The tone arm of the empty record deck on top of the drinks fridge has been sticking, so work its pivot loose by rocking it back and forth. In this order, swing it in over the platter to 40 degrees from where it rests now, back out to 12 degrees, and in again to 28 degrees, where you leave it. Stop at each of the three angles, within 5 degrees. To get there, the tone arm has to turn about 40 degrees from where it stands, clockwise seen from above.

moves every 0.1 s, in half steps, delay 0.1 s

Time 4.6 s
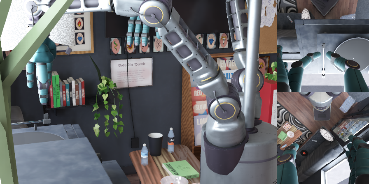C515 R512565747500600499453499412202t500381732i537616735m500616735r463616735e617505779 L406610653500600500530500404026t500530732i537338708m500475734r463338708e517525635

L507492503
L507494503
hold
hold
L504498501
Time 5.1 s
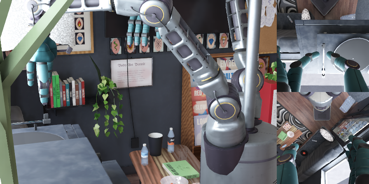C515 R512565747500600499453499412202t500381732i537616735m500616735r463616735e617505779 L407610653500600500530500404028t500530732i537337707m500473734r463337707e517525635

L505510503
L505528505
L506548509
L509560510
L508558508
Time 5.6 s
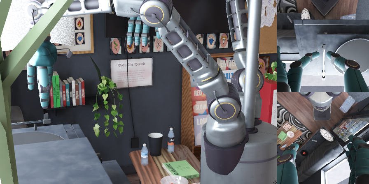C515 R512565747500600499453499412202t500381732i537616735m500616735r463616735e617505779 L407617655500600500530500404028t500530732i537337707m500473734r463337707e517525635

L505548505
L504530501
L506516501
L504504501
hold
